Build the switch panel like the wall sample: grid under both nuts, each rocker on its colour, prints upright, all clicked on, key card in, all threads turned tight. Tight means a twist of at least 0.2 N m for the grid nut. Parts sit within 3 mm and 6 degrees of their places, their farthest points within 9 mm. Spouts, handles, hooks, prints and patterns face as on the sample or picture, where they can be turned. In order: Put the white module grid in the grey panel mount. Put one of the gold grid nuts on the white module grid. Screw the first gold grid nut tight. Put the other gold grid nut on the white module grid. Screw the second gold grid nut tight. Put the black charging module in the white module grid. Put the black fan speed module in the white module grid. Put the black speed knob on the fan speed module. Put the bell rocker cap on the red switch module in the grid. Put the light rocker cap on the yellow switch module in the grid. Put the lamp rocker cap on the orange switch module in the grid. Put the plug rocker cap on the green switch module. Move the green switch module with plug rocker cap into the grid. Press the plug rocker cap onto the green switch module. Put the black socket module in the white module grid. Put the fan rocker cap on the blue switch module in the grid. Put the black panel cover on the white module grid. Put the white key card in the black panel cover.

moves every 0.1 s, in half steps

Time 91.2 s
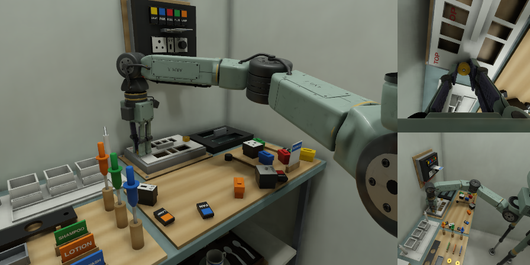C519 R458573422499600500583500445024e543519392

hold
R500500500500504500500
R501500502500512500500
R501500502500518500500
R500500500500516500500
R500500500500512500500
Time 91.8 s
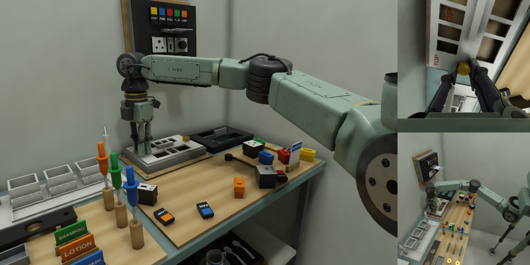C519 R458573422500600500579500438025e543519392

hold
hold
R500500500500502500510
R500500500500502500509
hold
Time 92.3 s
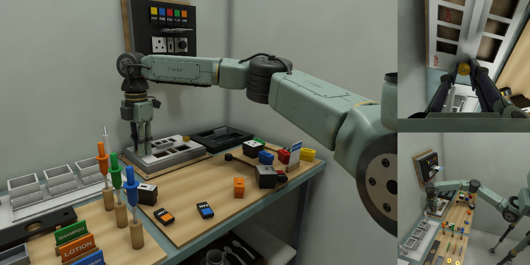C519 R458573422500600500578500437029e543519392

hold
hold
hold
R501484497500492500500
R503470494500480500500
R506470483500456500500
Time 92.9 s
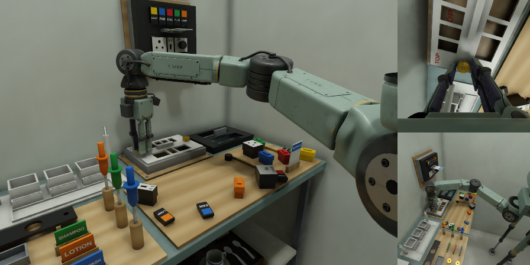C519 R458570422500600500581500442034e543517392

R508478474500432500503
R510488469500414500500
R510496466500404500500
R511500463500400500500
R512500465499398498500
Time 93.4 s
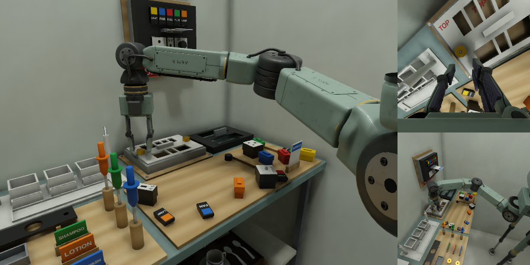C519 R461567413499600500599501516037e549517393

R512500465499400498500
R511500463500400500500
R511500463500398500500
R512500465500400500500
R510500466500402500500e512516505
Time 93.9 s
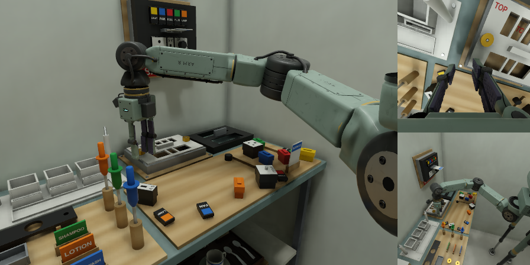C519 R464567404500600500545500589037e553518394

R512500465500402500500
R511500463499400498500
R511500463499400498500
R511502463500398500500
R512500465500400500500
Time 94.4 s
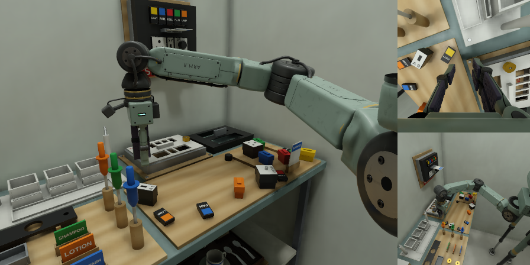C519 R467567394500600500455499590037e556522395

R511498463500400500500e509488499
R511500463499398498500e511484498
R511500463499398498500
R511502463500398500500
R512500465500400500500
